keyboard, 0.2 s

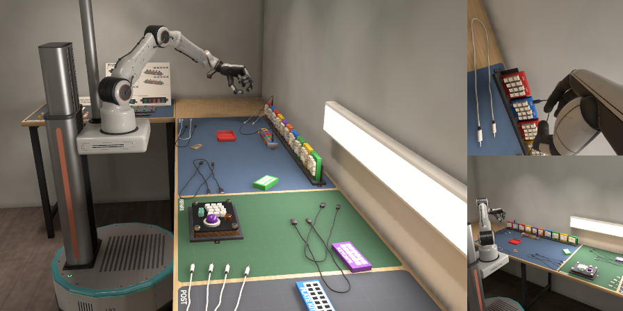R 71 482 2320, 43 74 -51, 88 -24 41, 8, tips 24 46 155, 25 88 157, 9 62 106, -14 57 94, -30 55 84. Base. Camera 659, 0 35 94, 100 -1 0

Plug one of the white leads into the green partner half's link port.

> a22 s2 i7 e4 j2 x1
